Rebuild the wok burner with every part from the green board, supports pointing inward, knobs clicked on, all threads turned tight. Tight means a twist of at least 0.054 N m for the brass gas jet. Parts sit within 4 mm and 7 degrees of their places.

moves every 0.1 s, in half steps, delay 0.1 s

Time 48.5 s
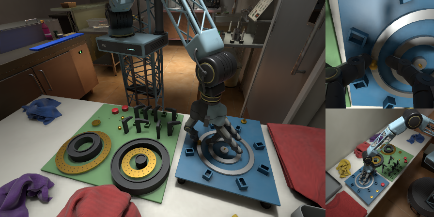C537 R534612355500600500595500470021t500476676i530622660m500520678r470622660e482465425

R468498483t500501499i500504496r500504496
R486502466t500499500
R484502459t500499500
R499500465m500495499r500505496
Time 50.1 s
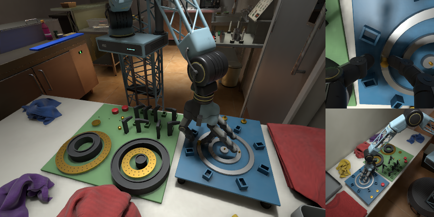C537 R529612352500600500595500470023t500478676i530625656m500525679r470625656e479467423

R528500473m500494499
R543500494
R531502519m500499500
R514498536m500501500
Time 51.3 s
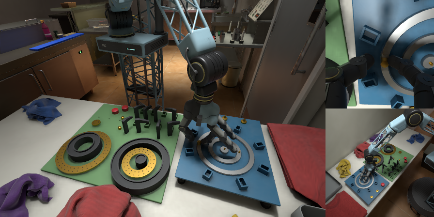C537 R529612352500600500595500470023t500478676i530625656m500524679r470625656e479467423

R528500473m500494499
R543500494m500497499
R529502520
R514498536m500501500
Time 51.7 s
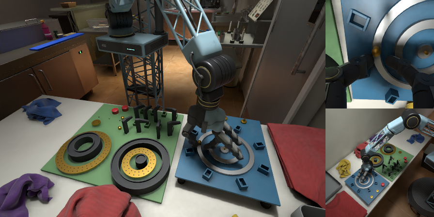C537 R533612348500600500595500470020t500476677i530625656m500519678r470625656e482470422

R516498545
R504500538t500504498
R475500529t500506498
R459498516
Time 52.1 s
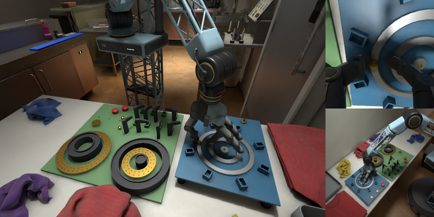C537 R534612355500600500595500470021t500476676i530625656m500520678r470625656e482465425

R471498508t500501500
hold
Rm500497499
hold
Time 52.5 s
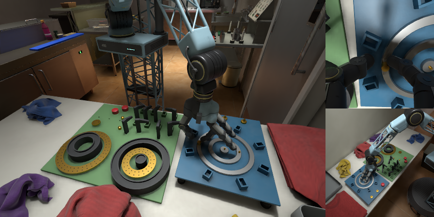C537 R530612357500600500595499470021t500478676i530625656m500523679r470625656e480464425

R497502492m500496499
R494502476m500495499
R489500463m500495499
R484500459m500494499
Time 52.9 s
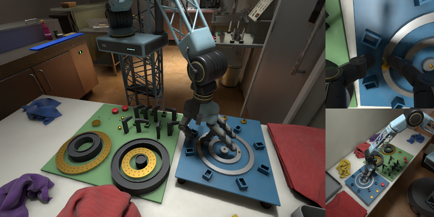C537 R529612354500600500595500470022t500478676i530625656m500524679r470625656e479466424

R499500465m500492498
R528500473m500491498
R543498494m500495498
R529500518m500501500
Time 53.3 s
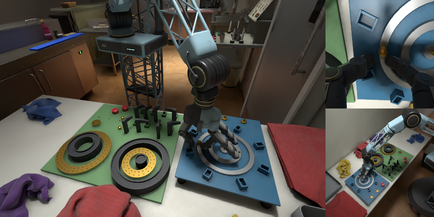C537 R531612348500600500595500470016t500478676i530625656m500517678r470625656e481471421

R514498536m500503501
R516498545m500504501
R503500540
R475500529t500505498
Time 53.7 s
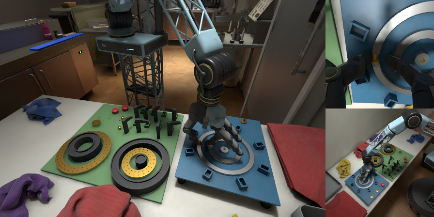C537 R535612354500600500595500470022t500474677i530625656m500519678r470625656e482467424

R458498507
R468498483t500501500
R484500465
R484502459
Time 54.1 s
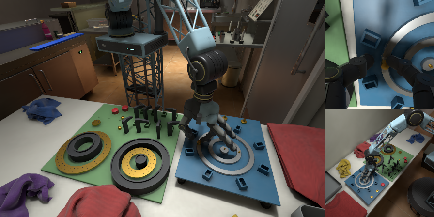C537 R529612354500600500595500470022t500478676i530625656m500524679r470625656e479466424

R498500462m500495499
R528500473m500494499
R545500494
R530502521m500499500
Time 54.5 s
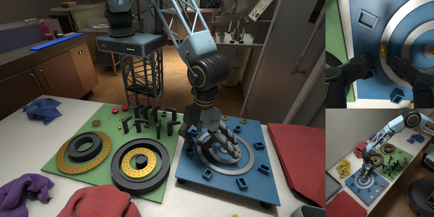C537 R532612348500600500595500470019t500478676i530625656m500520678r470625656e481471421

R514498536m500501500
R516498545
R505500541e508478518
R475500529t500505498e492474514
